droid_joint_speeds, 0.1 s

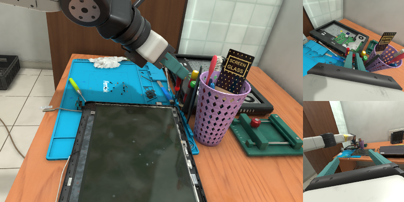R joints 18 40 0 123 87 77 13, 562 -25 256, 30 95 -7, 95 -30 1, 110. L joints 11 92 -92 37 59 35 36, 804 683 117, 31 74 -60, 92 -39 0, 11. Camera 1042 242 343, -48 69 -54, 77 62 12

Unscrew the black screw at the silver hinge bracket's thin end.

[0.00, 0.00, 0.00, 0.00, 0.00, 0.00, 0.00, 0.00, -0.16, -0.13, 0.29, 0.41, 0.12, -0.28, -0.56, 1.00]
